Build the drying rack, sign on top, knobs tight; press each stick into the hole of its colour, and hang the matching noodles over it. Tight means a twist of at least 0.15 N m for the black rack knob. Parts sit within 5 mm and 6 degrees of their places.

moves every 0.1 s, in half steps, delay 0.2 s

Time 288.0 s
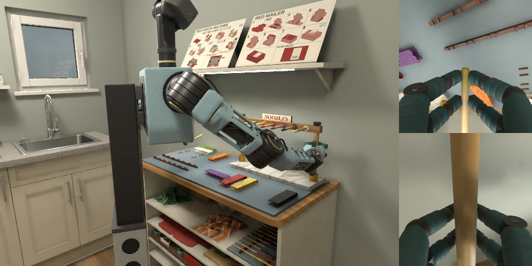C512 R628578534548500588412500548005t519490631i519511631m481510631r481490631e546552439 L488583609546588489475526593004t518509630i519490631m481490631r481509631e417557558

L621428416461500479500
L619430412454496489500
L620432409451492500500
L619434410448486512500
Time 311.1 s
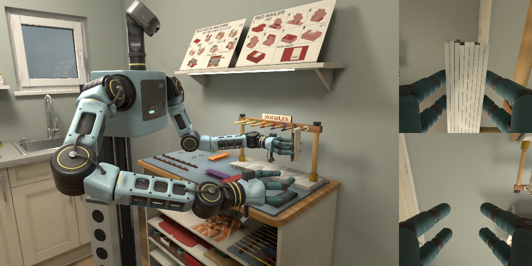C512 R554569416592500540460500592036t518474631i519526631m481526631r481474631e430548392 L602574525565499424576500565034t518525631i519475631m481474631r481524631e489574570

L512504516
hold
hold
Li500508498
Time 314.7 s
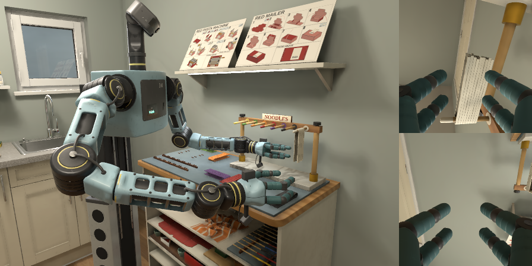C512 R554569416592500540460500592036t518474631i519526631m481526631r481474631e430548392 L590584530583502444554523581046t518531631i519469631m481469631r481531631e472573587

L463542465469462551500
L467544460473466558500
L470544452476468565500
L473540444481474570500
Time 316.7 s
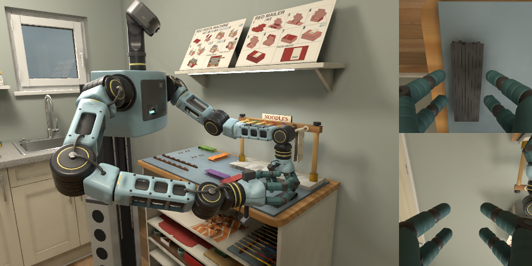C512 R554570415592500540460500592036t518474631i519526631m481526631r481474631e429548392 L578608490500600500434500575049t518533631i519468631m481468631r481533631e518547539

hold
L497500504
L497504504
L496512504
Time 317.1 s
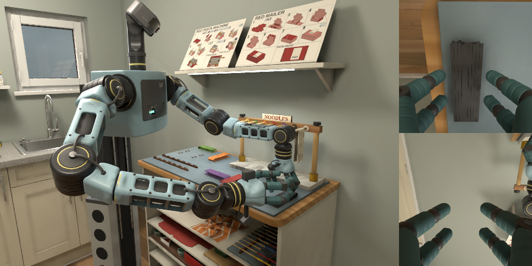C512 R554570415592500540460500592036t518474631i519526631m481526631r481474631e429548392 L578608491500600500434500575049t518533631i519468631m481468631r481533631e518547539

L496520504
L497528504
L497532504
L496530502
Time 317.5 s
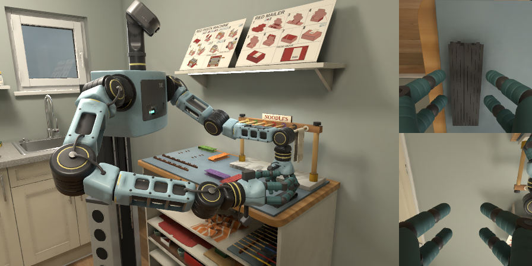C512 R554569415592500540460500592036t518474631i519526631m481526631r481474631e429548392 L578611491500600500434500575049t518533631i519468631m481468631r481533631e518547539

L495522503t500495500i500505500m500505500r500495500
L497512504
Lt500495500r500495500
L497500504499498498500t500495500i500505500m500505500r500495500
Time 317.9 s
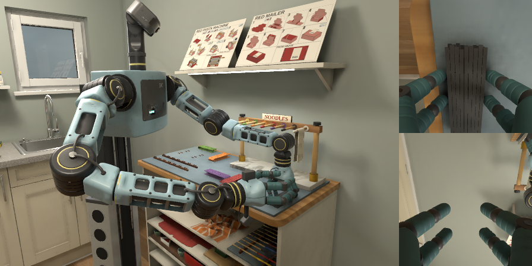C512 R554570415592500540460500592036t518474631i519526631m481526631r481474631e429548392 L577616491500600500434500575043t518529631i519471631m481471631r481530631e517547537

Lt500495500i500505500m500505500r500495500
Lt500495500r500495500
Lt500499500i500502500m500502500r500498500
Lt500496498i500507498m500507498r500493498
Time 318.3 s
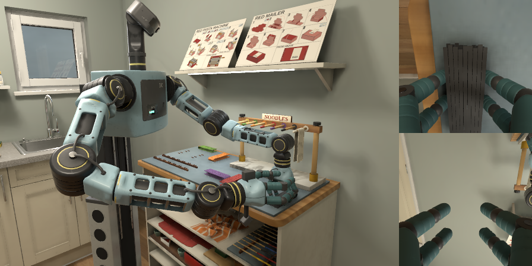C512 R554570415592500540460500592036t518474631i519526631m481526631r481474631e429548392 L577616491500600500434500575036t518525631i519473631m481474631r481526631e517548538

L497490504t500495499i500509498m500509498r500492498
L497476504t500495499
L499462503499504494500
L500454504496508487500
L502458508491512473500
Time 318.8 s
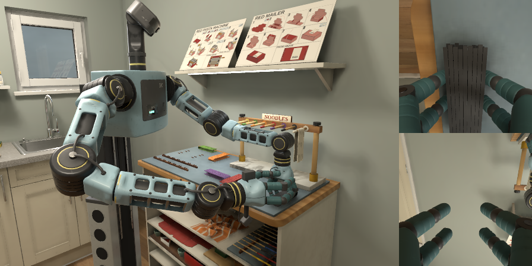C512 R554570415592500540460500592036t518474631i519526631m481526631r481474631e429548392 L578613491501600500434501575034t518525631i519474631m481475631r481525631e517549539

L504468512484518459500
L503478516481524447500
L504480518481526438500
L508480521482528433500
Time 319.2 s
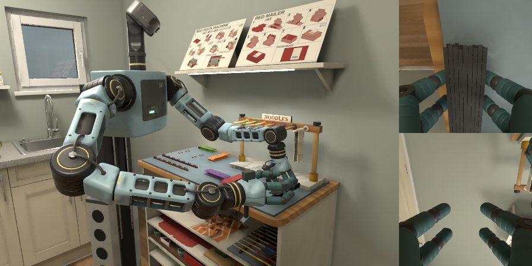C512 R554570415591500540460500591036t518474631i519526631m481526631r481474631e430548392 L579607492522597491444520580034t518525631i519474631m481475631r481525631e513558552

L509476522486528431500
L510474524491530431500
L509472527495532431500
L506468530499536431500
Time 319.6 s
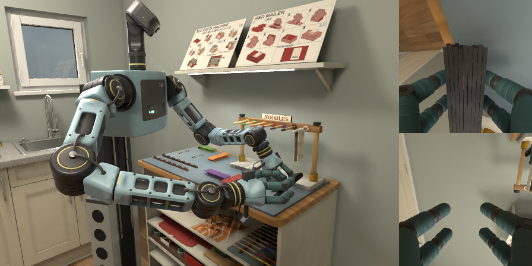C512 R554569415591500540460500591036t518474631i519526631m481526631r481474631e430548392 L582602495556580477471545585034t518525631i519475631m481475631r481525631e504566569

L503466534504538431500
L501462538508538434500
L498460541510540435500
L493456544513542436500
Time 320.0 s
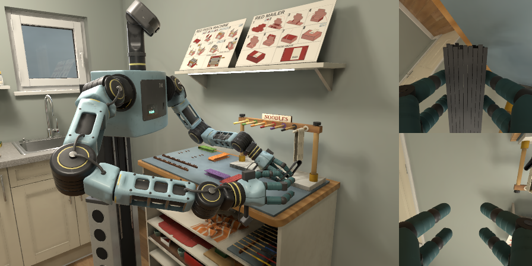C512 R554569415591500540460500591036t518474631i519526631m481526631r481474631e430548392 L583596500577553464509547588034t518525631i519475631m481475631r481525631e498566584

L489452550513544436500
L484448554514544437500
L480444559512544438500
L477442562511544441500
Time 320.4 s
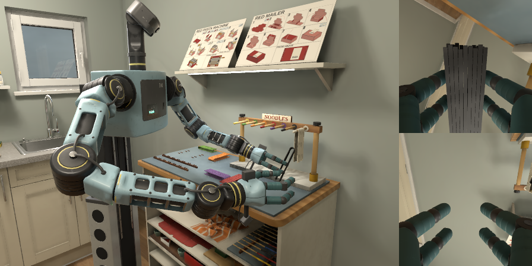C512 R554569415591500540460500591036t518474631i519526631m481526631r481474631e430548392 L582587508580526446546529583034t518525631i519475631m481475631r481525631e491562598

L478444564509540446500
L486454563507532456500
L498470555503520470500
L504482540500512482500
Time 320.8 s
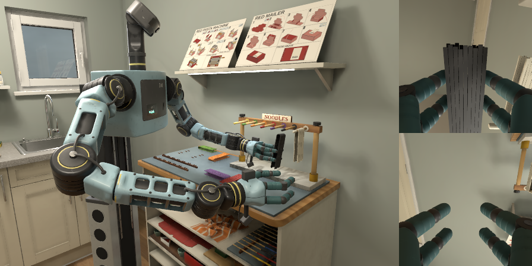C512 R554569416591500540460500591036t518474631i519526631m481526631r481474631e430548392 L578577518570505428571506570034t518525631i519475631m481475631r481525631e480563603

L505492524
hold
L499498503499500498500
L498498501
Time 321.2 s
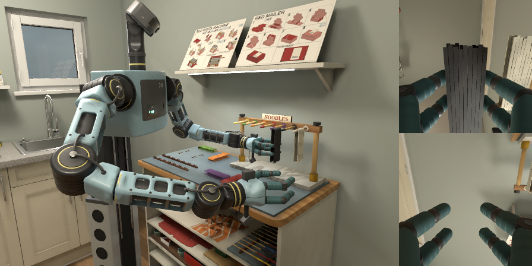C512 R554569416592500540460500592036t518474631i519526631m481526631r481474631e430548392 L579574523566500425575500566034t518525631i519475631m481475631r481525631e477564602

hold
hold
L504500504
L509502509499500498500
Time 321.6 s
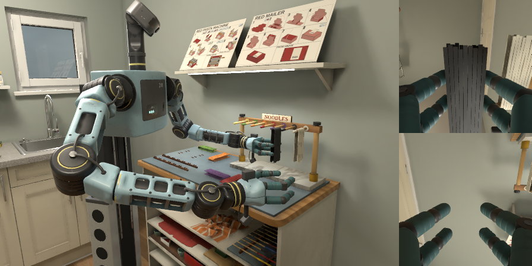C512 R554569416592500540460500592036t518474631i519526631m481526631r481474631e430548392 L579574523566500425575500566034t518525631i519475631m481475631r481525631e476564602

L516502514
L521502521
L529500528
L535500534
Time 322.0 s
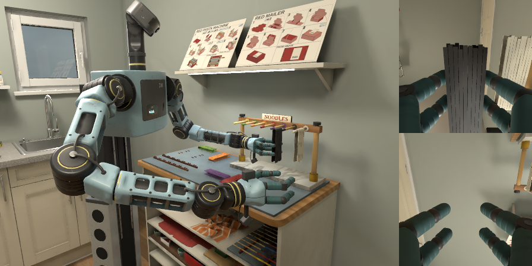C512 R554569416592500540460500592036t518474631i519526631m481526631r481474631e430548392 L581575525566499425575499566034t518525631i519475631m481475631r481525631e478565601

L542500540
L546498544500498500500
L548500543
L545500542
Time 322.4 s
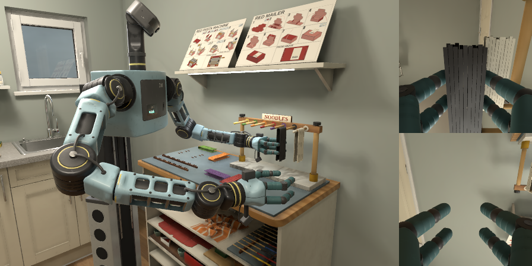C512 R554569416592500540460500592036t518474631i519526631m481526631r481474631e430548392 L589575531566499425575499566034t518525631i519475631m481475631r481525631e482564601

L535504534
L524504526
L511504513
hold
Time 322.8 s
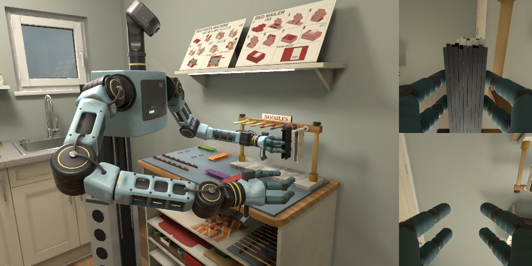C512 R554569416592500540460500592036t518474631i519526631m481526631r481474631e430548392 L596576538566499425575499566034t518525631i519475631m481475631r481525631e486563600

L498500501
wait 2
Lt500498499i500504499m500504499r500496499
Lt500499500i500499500m500499500r500499500
Lt500502500i500498500m500498500r500502500
Lt500504500i500496500m500496500r500504500
Lt500509500i500492500m500492500r500509500
Lt500508500
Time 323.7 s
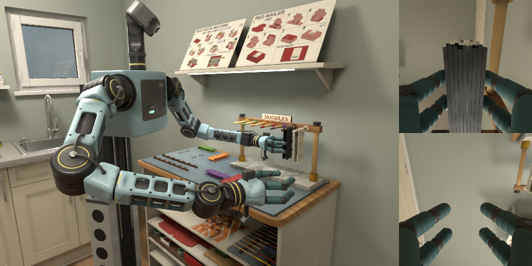C512 R554569416592500540460500592036t518474631i519526631m481526631r481474631e430548392 L596576538566499425575499566037t518526631i519473631m481473631r481526631e487563599

Lt500505500i500495500m500495500r500505500
hold
L494500505
L487500515
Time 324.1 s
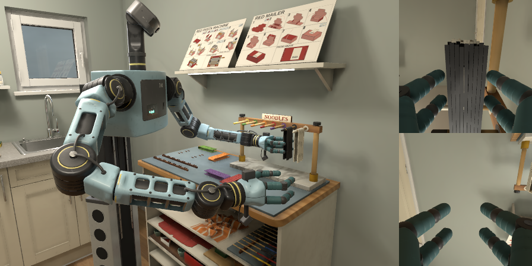C512 R554569416592500540460500592036t518474631i519526631m481526631r481474631e430548392 L596576538566499425575499566052t518534631i519466631m481466631r481534631e487563599

L477500525
L466502530498498501500
L455508522496490506500t500498500i500504500m500504500r500496500
L445520507491478513500t500494499i500509499m500509499r500491499
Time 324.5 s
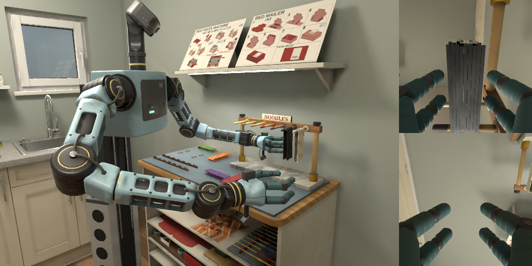C512 R554569416592500540460500592036t518474631i519526631m481526631r481474631e430548392 L593576542567499425575500567052t518534631i519466631m481466631r481534631e483563602

L435528490490468525500t500498500i500503500m500503500r500497500
L426536476493462535500i500499500m500499500r500502500
L419536471502462544500t500502501
L415534473511470550500r500503500
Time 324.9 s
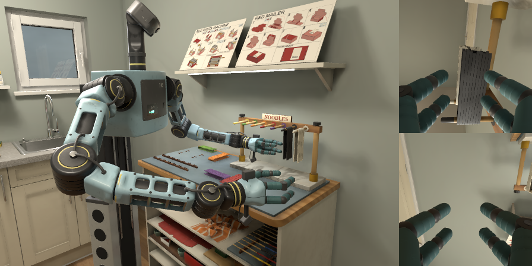C512 R554569416592500540460500592036t518474631i519526631m481526631r481474631e430548392 L583581541578506437562512578044t518531631i519470631m481471631r481529631e471563605

L410534484523480556500t500501500m500498500
L405536498536492560500
L401538511549504558500
L398538524557516557500
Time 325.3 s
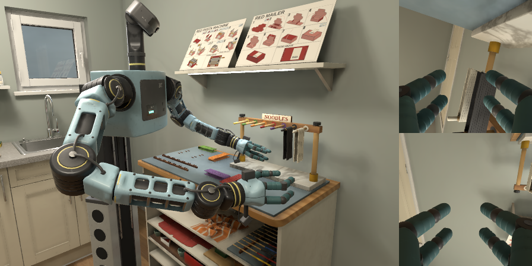C512 R554569416592500540460500592036t518474631i519526631m481526631r481474631e430548392 L568588537579537451544520587048t518532631i519468631m481468631r481532631e478544620

L395534536558524554500
L396532547559530551500
L395532554556534550500
L396534560555536549500
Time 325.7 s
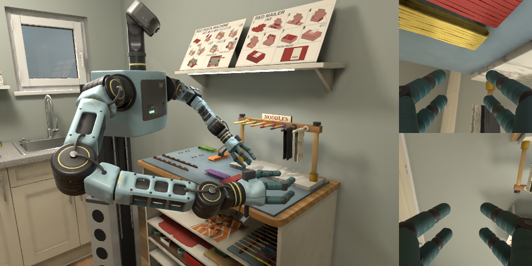C512 R554569416592500540460500592036t518474631i519526631m481526631r481474631e430548392 L550595542556574463550506587048t518533631i519468631m481468631r481532631e490520625

L396536569553536549500
L395538576550536551500
L402538577545532551500
L413536572539528548500
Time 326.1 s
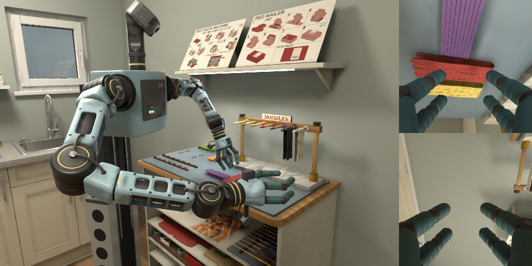C512 R554569416592500540460500592036t518474631i519526631m481526631r481474631e430548392 L530602554525595482567497574048t518533631i519468631m481468631r481532631e491511625

L435528554528520535500
L464516531517510521500
L488504512
hold
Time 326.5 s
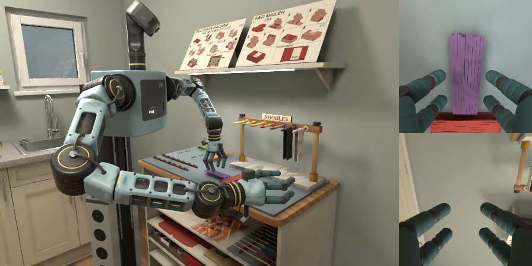C512 R554569416592500540460500592036t518474631i519526631m481526631r481474631e430548392 L517608565501600499576500565048t518533631i519468631m481468631r481532631e491512625

hold
hold
hold
hold
L500500500
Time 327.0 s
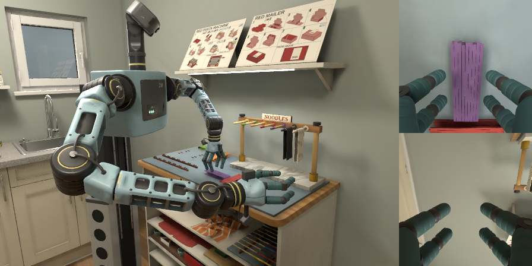C512 R554569416592500540460500592036t518474631i519526631m481526631r481474631e430548392 L517608565500600500576500565048t518533631i519468631m481468631r481532631e491513625

hold
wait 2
L498508501
L496518502
L497528504
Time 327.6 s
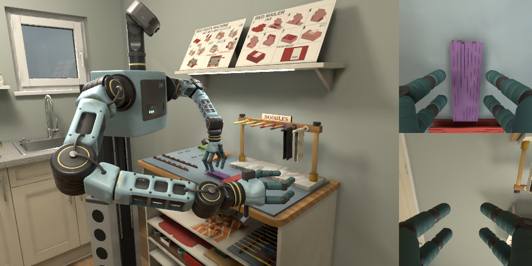C512 R554569416592500540460500592036t518474631i519526631m481526631r481474631e430548392 L517608565500600500576500565048t518533631i519468631m481468631r481532631e491514625

L497532504499502498500
L497530504
L496526502t500495500i500505500m500505500r500495500
L496516502
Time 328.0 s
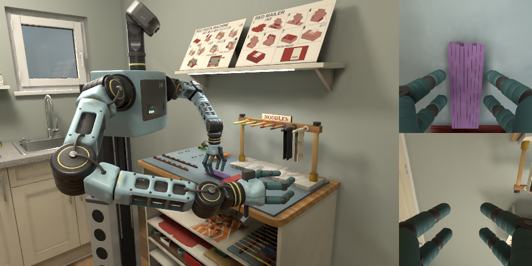C512 R554569416592500540460500592036t518474631i519526631m481526631r481474631e430548392 L517613565500600500577500564048t518533631i519468631m481468631r481532631e490519625

Lt500495500
Lt500495500i500505500m500505500r500495500
Lt500495500i500505500m500505500r500495500
Lt501500500i500500501m500500501r500499500
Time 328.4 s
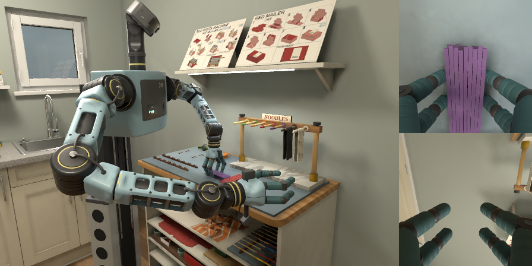C512 R554569416592500540460500592036t518474631i519526631m481526631r481474631e430548392 L517616565500600500577500564040t518528631i519472631m481472631r481528631e489520625

Lt500497499i500505499m500505499r500496499
Lt500495499i500509498m500509498r500492498
L497496499
L499484498
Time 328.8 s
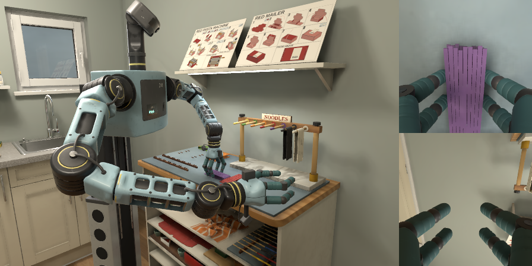C512 R554569416592500540460500592036t518474631i519526631m481526631r481474631e430548392 L517616565500600500577500564036t519526631i519474631m481474631r481526631e489520625

L503468496499500498500t500496499m500507498
L516456488496500491500
L534450474487500482500
L559452453475502468500
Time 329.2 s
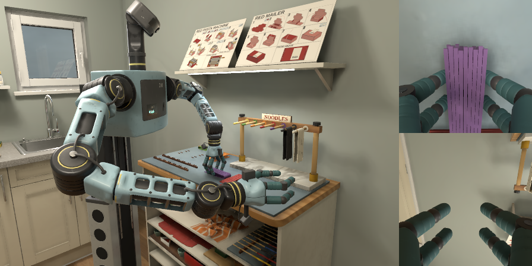C512 R554569416592500540460500592036t518474631i519526631m481526631r481474631e430548392 L518611565502600499577499564035t519525631i519474631m481475631r481526631e490516625

L583456437465502457500
L597460425457502450500
L603462420450502449500
L602460423446500449500
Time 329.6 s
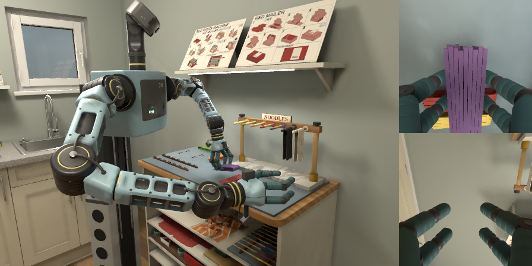C512 R554569416592500540460500592036t518474631i519526631m481526631r481474631e430548392 L532603555524595482577493564035t519525631i519474631m481475631r481526631e491512625

L598458427443498452500
L590456433440496456500
L579454439438496459500e479568497
L569454446436494460500e457596494
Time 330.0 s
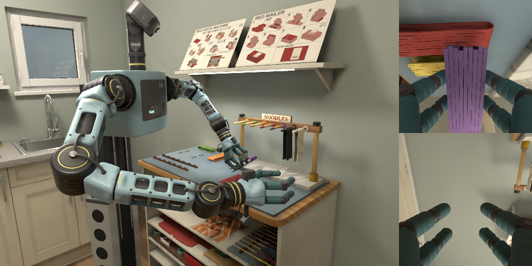C512 R554569416592500540460500592036t518474631i519526631m481526631r481474631e430548392 L550596541549574454574493567035t519525631i519474631m481475631r481526631e491518625

L560452455437494462500e430630485
L553448467439496461500
L546444480443500457500
L537442493451504455500
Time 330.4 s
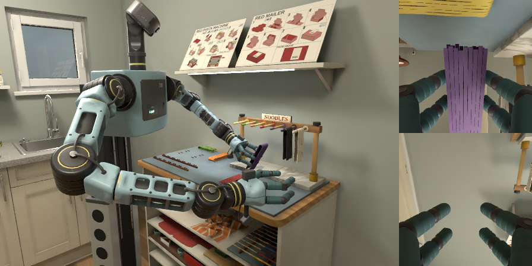C512 R554570416592500540460500592036t518474631i519526631m481526631r481474631e430548392 L562586531563539434572503570035t519525631i519474631m481475631r481526631e482537623

L529446506463506456500
L523460515474506466500
L520474522486504476500
L512486516
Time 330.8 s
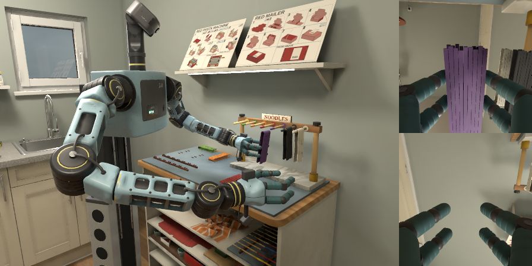C512 R554569416592500540460500592036t518474631i519526631m481526631r481474631e430548392 L568576531566506425575501566035t519525631i519474631m481475631r481526631e470555614

L504494509497500495500
hold
hold
hold
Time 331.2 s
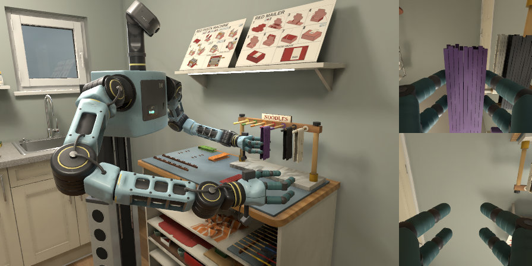C512 R554569416592500540460500592036t518474631i519526631m481526631r481474631e430548392 L570575533566500425575499566035t519525631i519474631m481475631r481526631e469557612

hold
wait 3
L503500505
L507504510499500498500
L514504515
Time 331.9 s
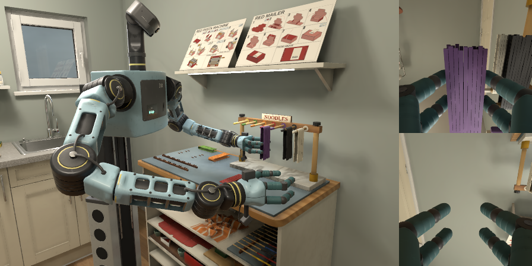C512 R554569416592500540460500592036t518474631i519526631m481526631r481474631e430548392 L570575533566500425575499566035t519525631i519474631m481475631r481526631e469557612

L519504520
L527502527
L535500534
L542498540
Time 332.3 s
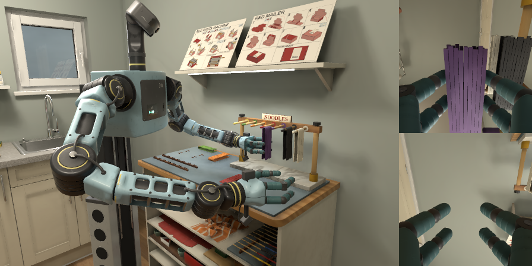C512 R554569416592500540460500592036t518474631i519526631m481526631r481474631e430548392 L573576536566499425575499566035t519525631i519474631m481475631r481526631e471557612

L548498543
L548500543
L545502542
L534504532
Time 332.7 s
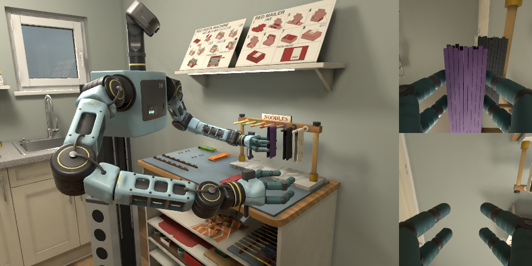C512 R554569416592500540460500592036t518474631i519526631m481526631r481474631e430548392 L582576543566499425575499566035t519525631i519474631m481475631r481526631e477555612

L525504523
L513502513
hold
L498500501
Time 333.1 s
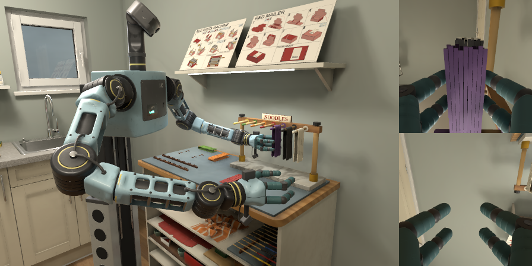C512 R554569416592500540460500592036t518474631i519526631m481526631r481474631e430548392 L587577548566499425575499566035t519525631i519474631m481475631r481526631e481555611

hold
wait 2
Lt500497499i500505498m500504499r500495499
Lt500499500i500502500m500501500r500498500
Lt500501500i500499500m500499500r500501500
